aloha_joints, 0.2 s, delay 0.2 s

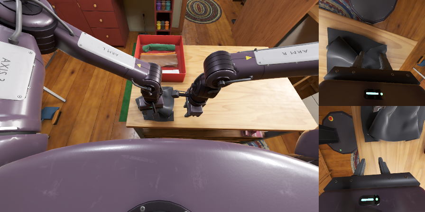R joints 107 45 -116 132 -66 -3 84, 342 -127 97, 6 7 -100, 100 0 6, 39. L joints 105 9 -127 109 -57 5 16, 367 51 27, -1 6 -100, -18 98 6, 45. Torso joints 710. Base. Head 0 63. Camera 108 9 603, 46 -1 -89, 0 -100 1
[1.833, 0.165, -2.210, 1.907, -0.995, 0.082, 0.281, 0.41, 1.864, 0.779, -2.032, 2.303, -1.160, -0.056, 1.470, 0.35, 0.710, 0.000, 0.000, 0.000, -0.001, 1.100]

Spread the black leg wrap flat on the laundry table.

[1.815, 0.160, -2.220, 1.895, -0.986, 0.067, 0.276, 0.36, 1.864, 0.779, -2.032, 2.302, -1.160, -0.056, 1.470, 0.35, 0.710, 0.000, 0.000, 0.000, 0.000, 1.099]
